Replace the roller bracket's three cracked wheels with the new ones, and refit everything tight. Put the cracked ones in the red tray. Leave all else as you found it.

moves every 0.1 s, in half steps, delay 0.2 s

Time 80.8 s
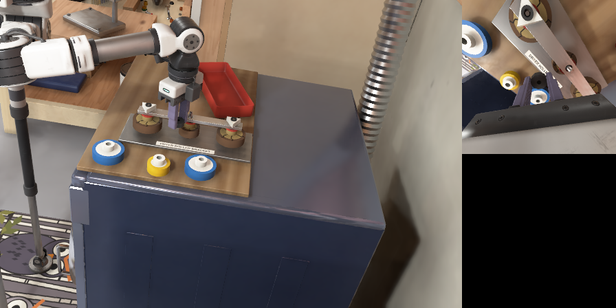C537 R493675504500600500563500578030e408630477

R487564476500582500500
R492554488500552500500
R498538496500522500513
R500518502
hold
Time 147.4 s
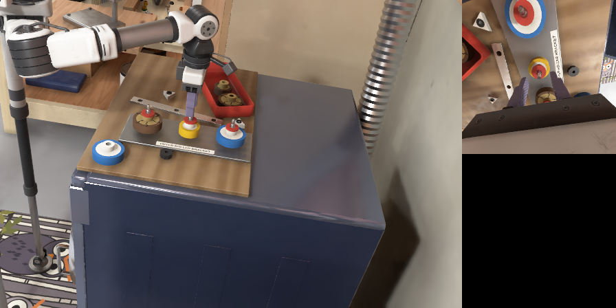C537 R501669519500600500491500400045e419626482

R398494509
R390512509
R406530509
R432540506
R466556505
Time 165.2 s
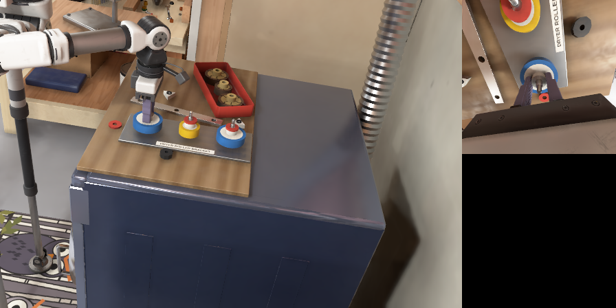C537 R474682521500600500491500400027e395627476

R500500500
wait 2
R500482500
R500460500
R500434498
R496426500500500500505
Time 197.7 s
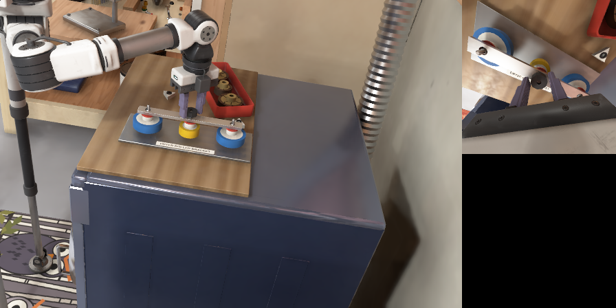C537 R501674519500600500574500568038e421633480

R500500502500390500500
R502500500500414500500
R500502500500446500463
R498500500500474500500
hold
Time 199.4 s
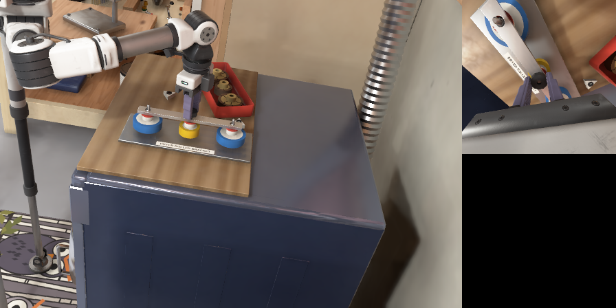C537 R501674519500600500550500587030e420631480

R500500500500626500500
R500500500500626500500
R500500500500624500500
R500500500500624500500e498482506
R500500500500626500500e500490504
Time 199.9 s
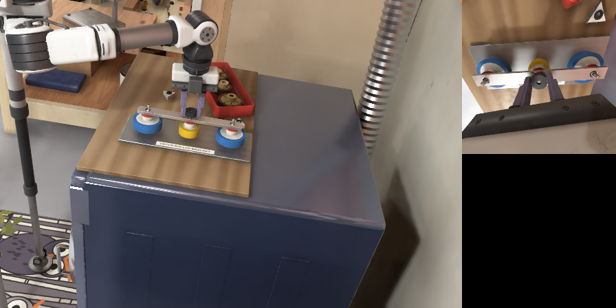C537 R501674519500600500600500497030e418624482

R500500500500626500500e502502500
R500500500500626500500e502502500
R500500500500626500500
R500500500500626500500e500500500
R500500500500626500500
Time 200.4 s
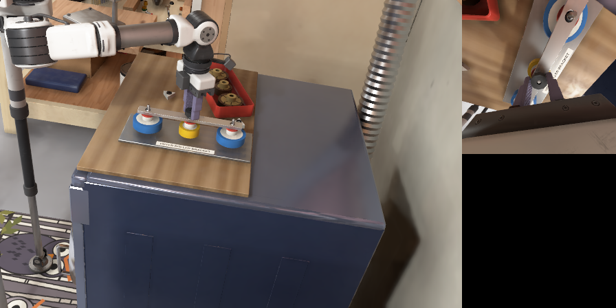C537 R501674519500600500544500410030e418621483

R500500500502624500500e502508498
R500500500500624500500e500504498
R500500500500626500500
R500500500500626500500e500504498
R500500500500626500500
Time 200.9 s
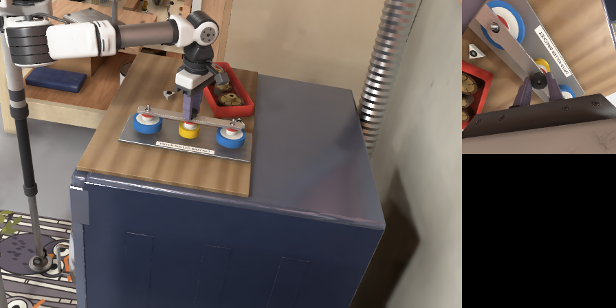C537 R501674519500600500442500419030e418621483

R500500500500626500500e500508498
R500500500500626500500e498500500
R500500500500626500500
R500500502500620500500
R500500502500600500500e496482506
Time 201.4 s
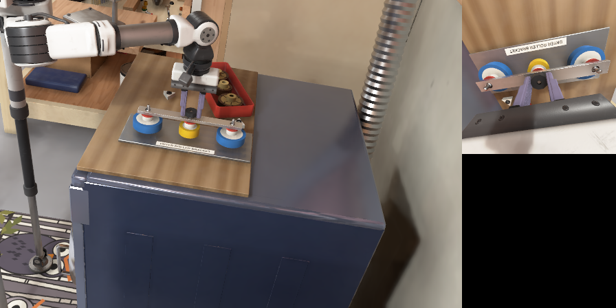C537 R501674519500600500401500514030e418621483

R500500500500572500500e502510496
R500500500500538500500
R500500500500514500500
hold
hold
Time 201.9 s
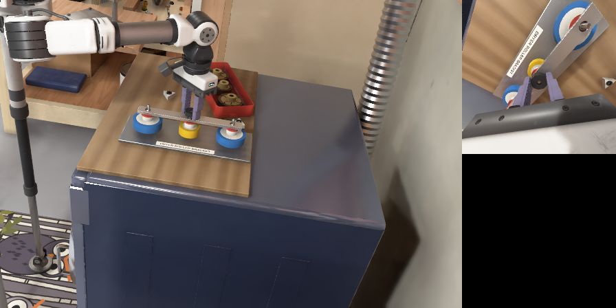C537 R501674519500600500429500571030e418619484

R500500500500500500510
R500500500500500500508
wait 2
R500500500500496500500
R500500500500468500500
R502500502500434500500e506526492
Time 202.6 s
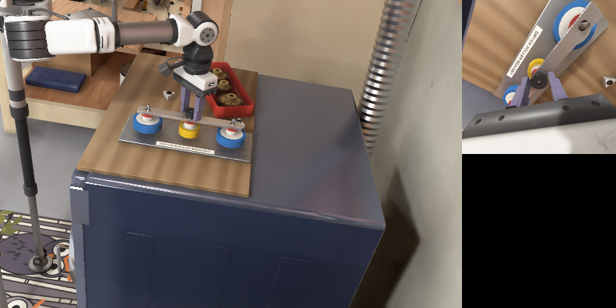C537 R501674519500600500429500571038e418619484

R502500502500402500500
R500500500500386500500
R500500500500378500500
R500500500500376500500
R500500500500376500500
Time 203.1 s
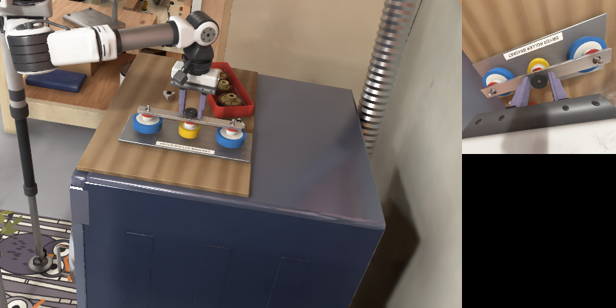C537 R501674519500600500400500508038e419624482

R500500498500376500500e506536492
R500500500500376500500
R500502500500376500500e500500500
R500500500500376500500
R500500500500376500500
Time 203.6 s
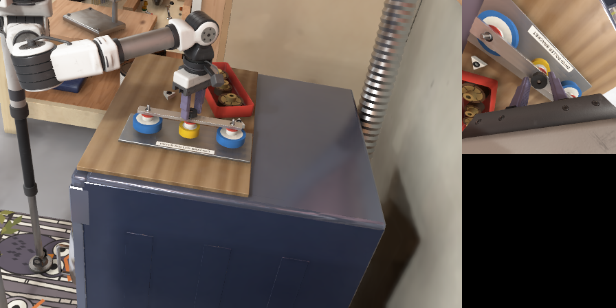C537 R501674519500600500445500416038e421632480

R500500500502376500500e496502498
R500500500500376500500e496492500
R500498500500376498500
R500500500500374500500e500502500
R500502498500376500500e500494502
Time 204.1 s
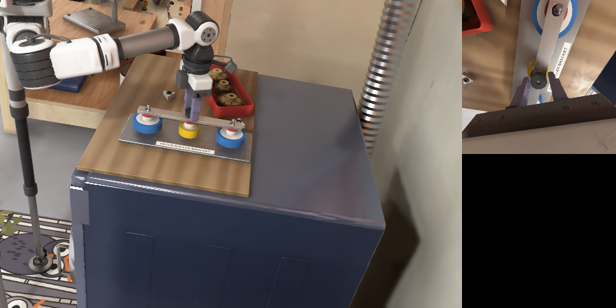C537 R501674519500600500547500412038e420631481

R500500498500376500500
R500498502500376500500e502502500
R500500500500376500500e500494502
R500500500500376500500
R500500500500376500500e500506498
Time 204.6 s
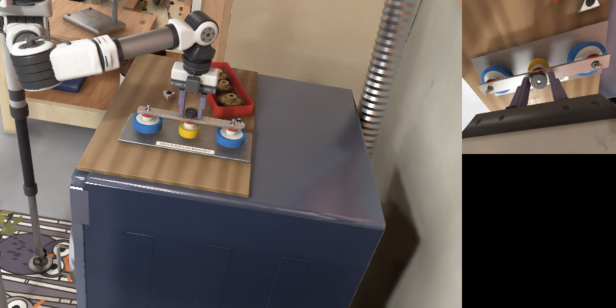C537 R501674519500600500600500500038e421632480

R500500500500376500500e502494502
R500500500500376500500
R500500500500376500500
R500500500500380500500
R500502500500400500500
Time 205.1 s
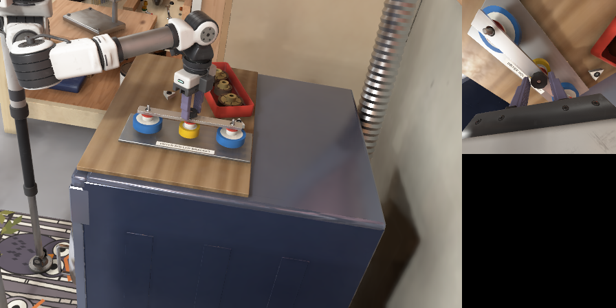C537 R501674519500600500548500588038e420631480

R500500500500428500463
R500500500500462500500
R500500500500486500500
hold
hold
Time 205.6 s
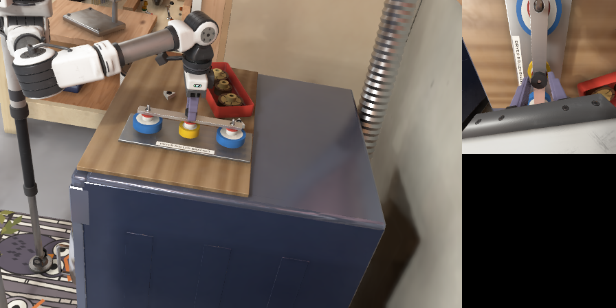C537 R501674519500600500485500599030e421636480

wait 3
R500500500500528500500
R500500500500558500500
R500500500500590500500
R500500500500610500500
R500500500500622500500e494466506
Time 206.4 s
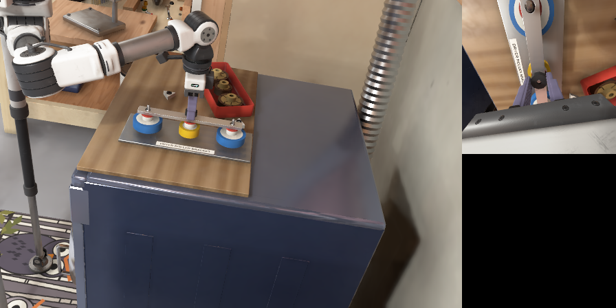C537 R501674519500600500503500600030e421635480

R500500500500626500500
R500500500500626500500
R500500500500626500500
R500500500500626500500
R500500500500626500500
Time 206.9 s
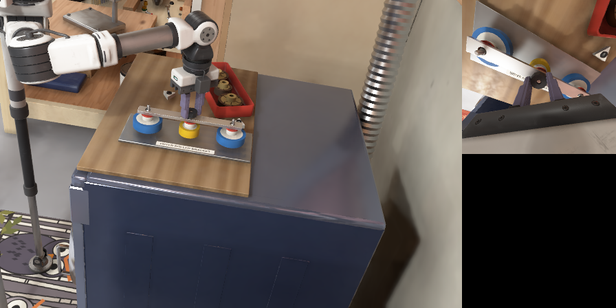C537 R501674519500600500587500550030e419628481

R500500500500626500500
R500500500500626500500e498486504
R500500500500624500500
R500500500502624500500e500504498
R500500500500626500500e500504498
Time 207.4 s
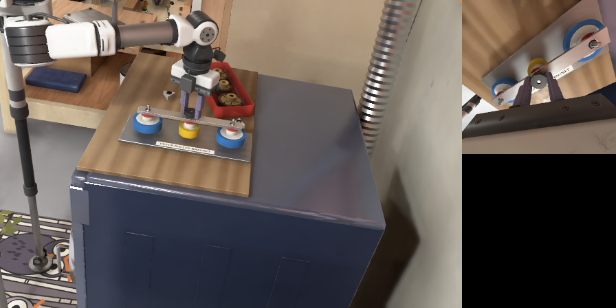C537 R501674519500600500584500446030e418621483

R500500500500626500500
R500500500500626500500e500502500
R500500500500626500500
R500500500500626500500e500510496
R500500500500626500500e500502498
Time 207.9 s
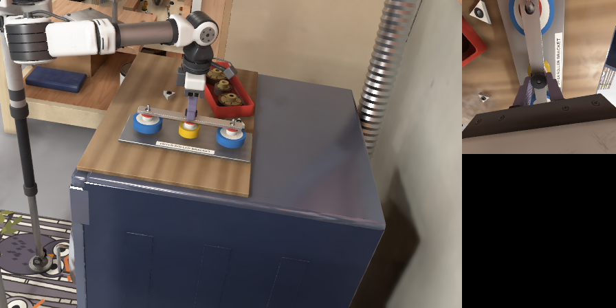C537 R501674519500600500492500400030e418620483

R500500500500626500500e500506498
R500500500500626500500e500502500
R500500500500626500500
R500500500500626500500e500500500
R500500500500624500500e500500500
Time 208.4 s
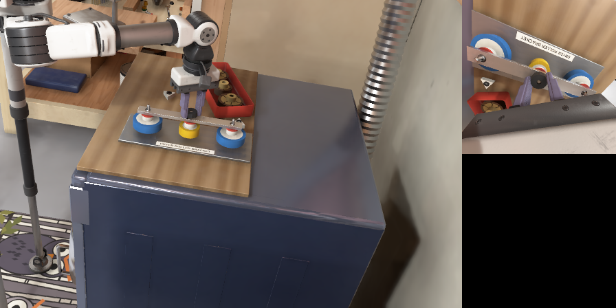C537 R501675519500600500408500461030e418621483

R500500500500620500500
R500500500500600500500
R502500500500572500500
R502500500500540500500
hold
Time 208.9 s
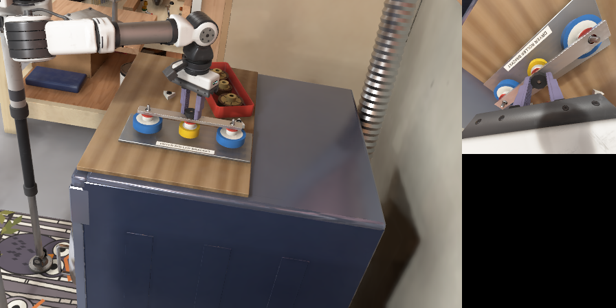C537 R501675519500600500418500558030e417618484

hold
hold
R500500500500498500510
R500500500500498500509
hold
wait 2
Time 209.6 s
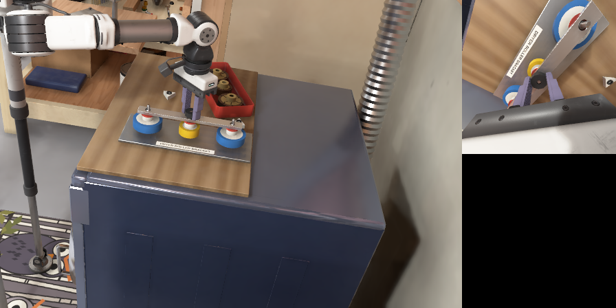C537 R501675519500600500430500571030e417616485

hold
R500500500500482500500
R500500500500450500500
R500500500500416500500
R500500500500392500500e506538486
